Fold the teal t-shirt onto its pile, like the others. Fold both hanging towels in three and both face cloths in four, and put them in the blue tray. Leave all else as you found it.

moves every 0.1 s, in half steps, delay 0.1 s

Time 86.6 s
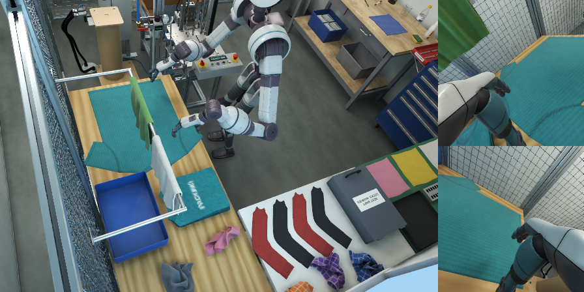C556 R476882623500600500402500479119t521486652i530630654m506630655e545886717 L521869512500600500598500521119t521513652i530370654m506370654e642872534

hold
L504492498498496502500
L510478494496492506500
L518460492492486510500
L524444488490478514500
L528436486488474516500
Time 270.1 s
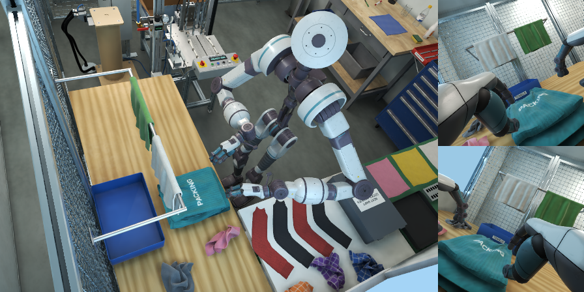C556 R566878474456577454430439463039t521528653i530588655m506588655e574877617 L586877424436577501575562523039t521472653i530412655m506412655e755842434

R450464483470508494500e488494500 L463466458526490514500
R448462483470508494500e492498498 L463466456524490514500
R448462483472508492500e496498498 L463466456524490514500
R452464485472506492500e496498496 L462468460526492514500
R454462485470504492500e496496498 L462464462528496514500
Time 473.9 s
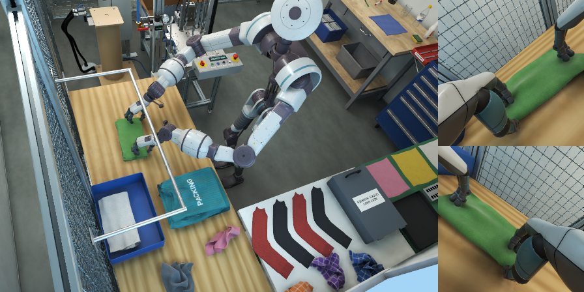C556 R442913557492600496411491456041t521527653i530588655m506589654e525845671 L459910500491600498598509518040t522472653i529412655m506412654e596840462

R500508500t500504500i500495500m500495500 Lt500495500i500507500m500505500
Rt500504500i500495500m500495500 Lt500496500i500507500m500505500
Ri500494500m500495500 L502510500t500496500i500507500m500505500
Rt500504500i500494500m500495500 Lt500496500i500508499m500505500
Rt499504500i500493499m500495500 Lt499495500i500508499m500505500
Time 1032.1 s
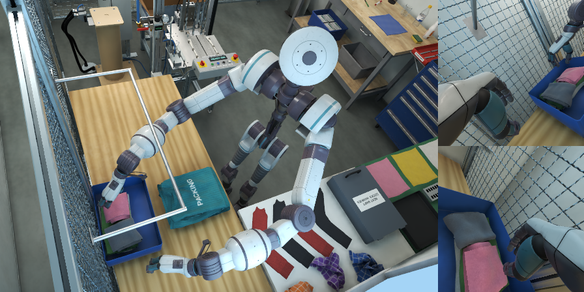C556 R433881405481598500449490414030t521533653i530583654m506583654e506845528 L501849323466594500594534500051t521477653i530406654m506407654e644810371

R498504498494532496500
R500508498494532496500
R500508498494532496500
R500510498494532496500
R498508496494532496500
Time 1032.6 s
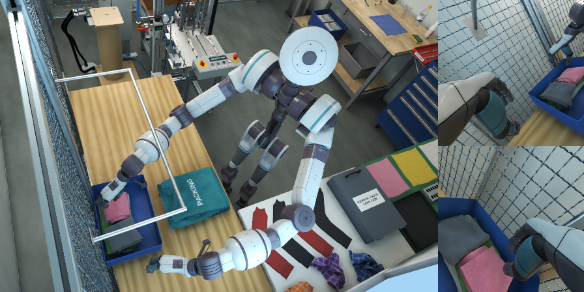C556 R433883404486599499425489434030t522533653i530583654m506583654e511849523 L501849323466594500594534500051t521477653i530406654m506407654e644810371

R500510496494534496500
R500512496494532496500
R500510498496526496500
R500508498498518498500
R500502500498510500500
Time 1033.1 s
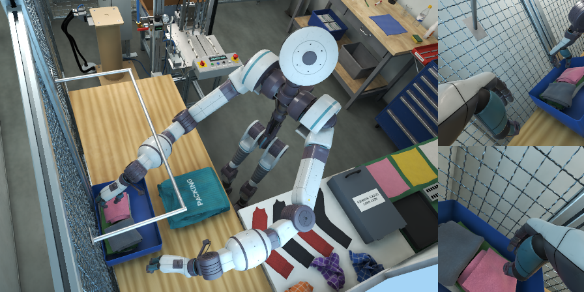C556 R433885403490599496410490459030t522533653i530583654m506583654e516852517 L501849323466594500594534500051t521477653i530406654m506407654e644810371

R500502500
hold
hold
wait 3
R500502500
hold
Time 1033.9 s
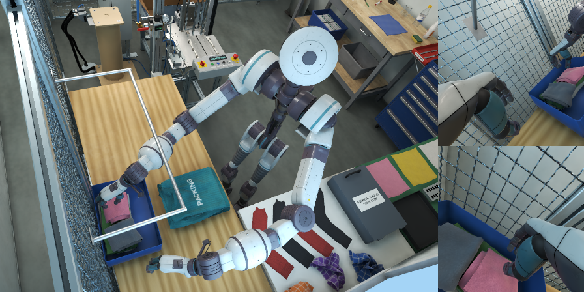C556 R433886403490599495408489463030t522533653i530583654m506583654e517852516 L501849323466594500594534500051t521477653i530406654m506407654e644810371

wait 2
Rt500498500i500502500m500502500
R500506498t500496500i500504500m500504500
R498510498502500498500
R498512498
R496510498
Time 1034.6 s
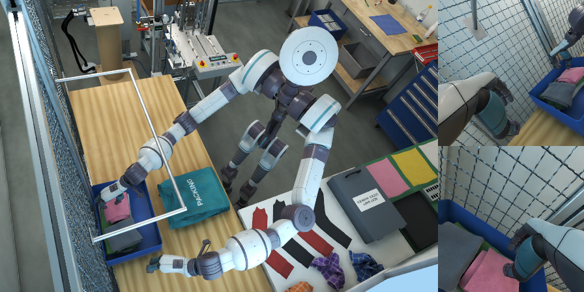C556 R433887403491599496408490463036t521530653i530587654m506587654e517852516 L501849323466594500594534500051t521477653i530406654m506407654e644810371

R496510498
R496510500500500498500
R496510500
R496512498
R498512498
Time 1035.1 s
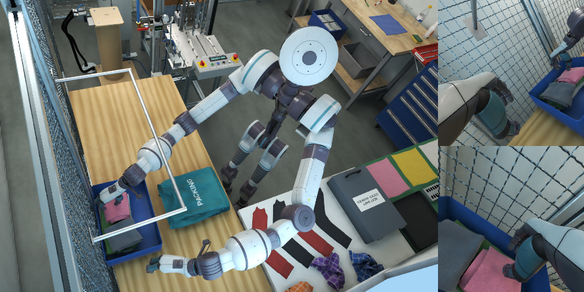C556 R432890403492600497408491463038t521529653i530587654m506587654e517852515 L501849323466594500594534500051t521477653i530406654m506407654e644810371

R498510498502502500500
R496510500502502498500
R496510498
R498510500e496496502
R500506500
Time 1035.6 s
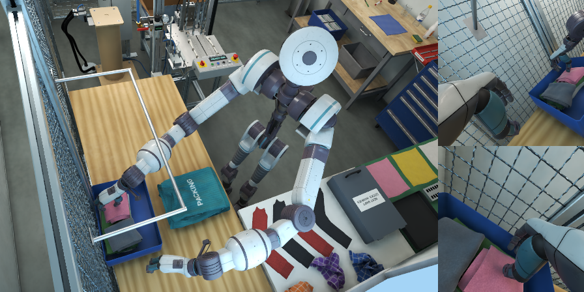C556 R431893402493600497407493463038t521529653i530587654m506587654e517851513 L501849323466594500594534500051t521477653i530406654m506407654e644810371

hold
hold
hold
R500502500
R500504500
R500506500
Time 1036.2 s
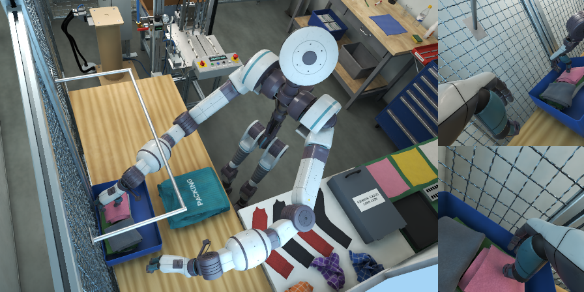C556 R431894402493600497407492463038t521529653i530587654m506587654e517851513 L501849323466594500594534500051t521477653i530406654m506407654e644810371

R500508500
R500506500
R500506500
R500506500
R500508500
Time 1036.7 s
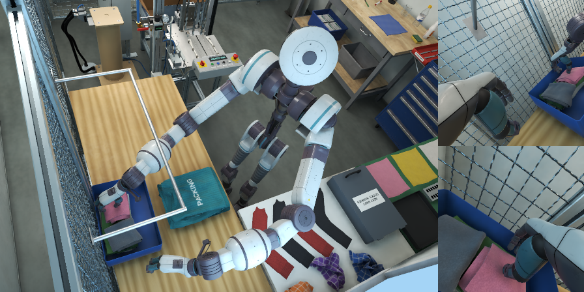C556 R431895402493600497407493463038t521529653i530587654m506587654e517851513 L501849323466594500594534500051t521477653i530406654m506407654e644810371

R500508500
R500506498
R500506498
R500508500
R500508500
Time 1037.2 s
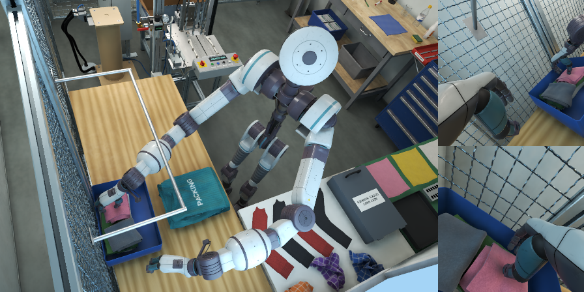C556 R431897402493600497407493463038t521529653i530587654m506587654e518852513 L501849323466594500594534500051t521477653i530406654m506407654e644810371

R500508500t500499500
R500506500
R500508500
R500508500
R500500500
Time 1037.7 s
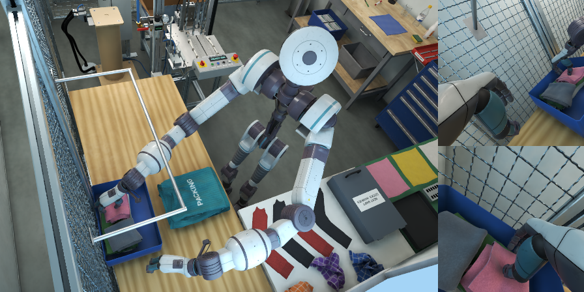C556 R431899402493600497407493463038t521529653i530587654m506587654e518852513 L501849323466594500594534500051t521477653i530406654m506407654e644810371

R500496500
hold
hold
hold
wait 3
R498502500500500498500
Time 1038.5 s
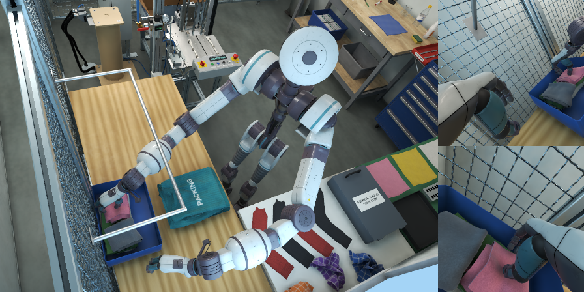C556 R431899402493600497407493463038t521529653i530587654m506587654e518852513 L501849323466594500594534500051t521477653i530406654m506407654e644810371

R498502500502500496500
R498502498502500494500
R500506498502500494500
R500508500502498492500
R498510500502498492500
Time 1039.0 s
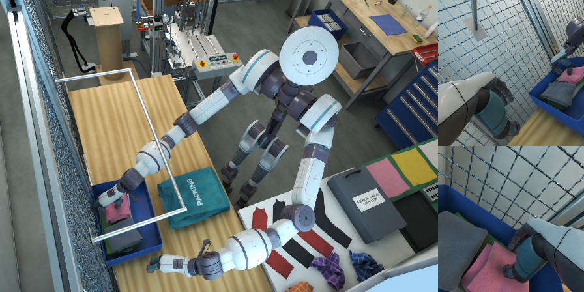C556 R432899402497600499407496463038t521529653i530587654m506586654e518851512 L501849323465594500594535500051t521477653i530406654m506407654e644810371

R498500498500500500500m500502501
R498500498t501500499m500503501
Rm500503501
hold
hold
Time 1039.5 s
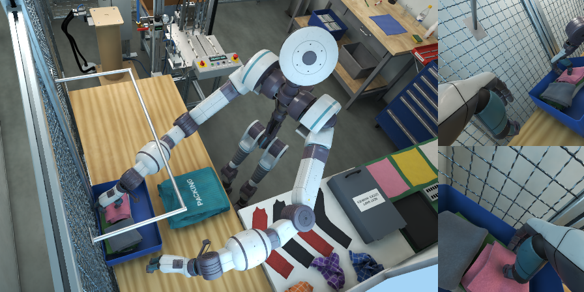C556 R432899402497600499407497463037t522529652i530587654m506586655e518851511 L501849323466594500594534500051t521477653i530406654m506407654e644810371

Rm500504500
R498500500502500496500t500500501
hold
R500500500
R502502502
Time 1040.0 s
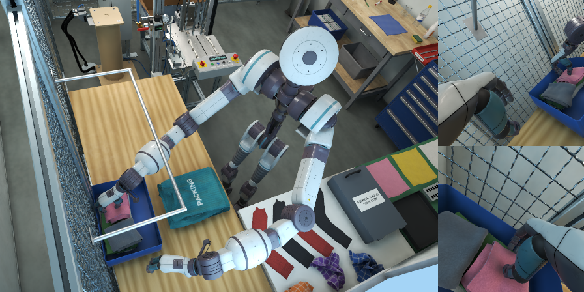C556 R432898402498600500407498463038t522529653i530587654m506587654e517850511 L501849323465594500594535500051t521477653i530406654m506407654e644810371

R504502502
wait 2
Rm500498500
Rt500499500
R500500500m500498500
hold
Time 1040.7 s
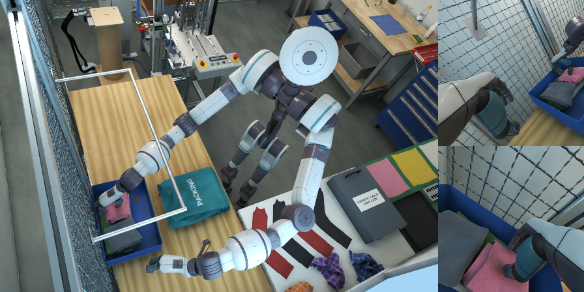C556 R432898403499600500407499463038t522529653i530587654m506588655e517850511 L501849323466594500594534500051t521477653i530406654m506407654e644810371

R500502500
Rt499499501
hold
hold
Rt500499500
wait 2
R500502500
R500504500
R500506500t501500499
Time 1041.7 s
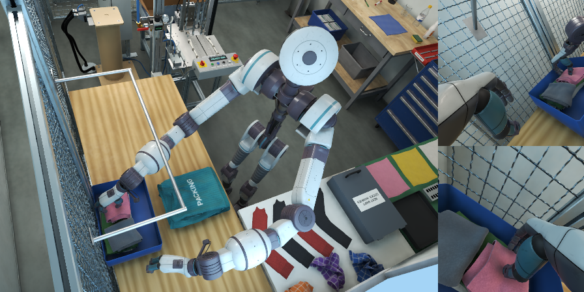C556 R432899403499600500407499463039t521528654i530587654m506588655e518850511 L501849323466594500594534500051t521477653i530406654m506407654e644810371

R500506502
R500506502
R500508500
R500508500
R500510500
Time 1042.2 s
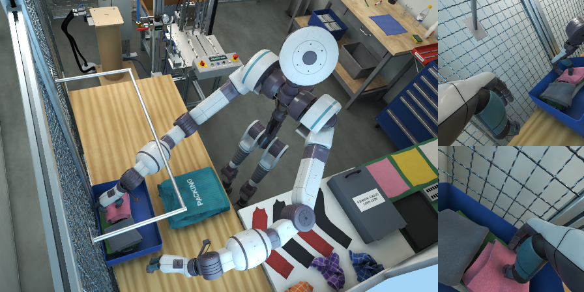C556 R432899403498600500407498463038t521529653i530587654m506587654e518851511 L501849323466594500594534500051t521477653i530406654m506407654e644810371

R498508500
R498508500t500500501
R498508500
R498510500
Rm500502500
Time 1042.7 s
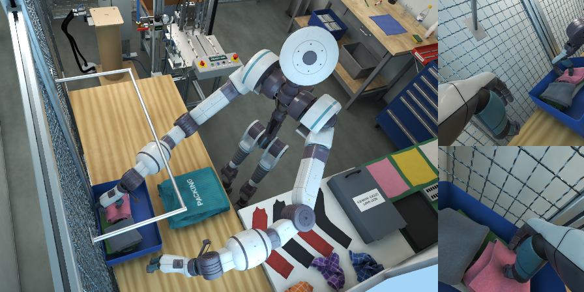C556 R433901403498600500407498463037t521529653i530587654m506586654e518851511 L501849323466594500594534500051t521477653i530406654m506407654e644810371

R498500500500500500500
Rt501499500
hold
hold
Rt501498500m500503500
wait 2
R500502500t500499500
R502502500m500504501
